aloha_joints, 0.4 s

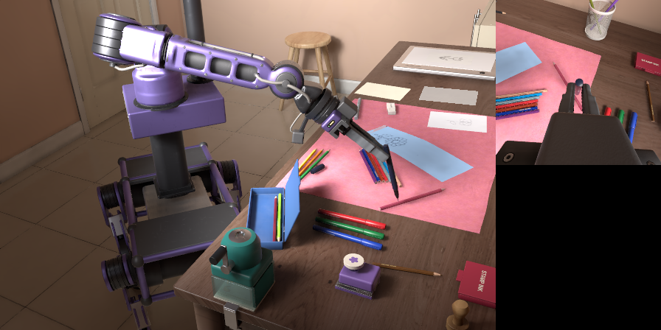R joints -159 -70 -105 93 -80 25 12, 611 372 126, 38 68 -63, 88 -48 1, 10. Torso joints 12. Camera 1414 -106 634, -84 21 -50, 28 96 -7
[-2.769, -1.218, -1.831, 1.622, -1.394, 0.428, 0.207, 0.12, 0.012]

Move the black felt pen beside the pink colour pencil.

[-2.745, -1.213, -1.843, 1.657, -1.401, 0.423, 0.217, 0.00, 0.012]
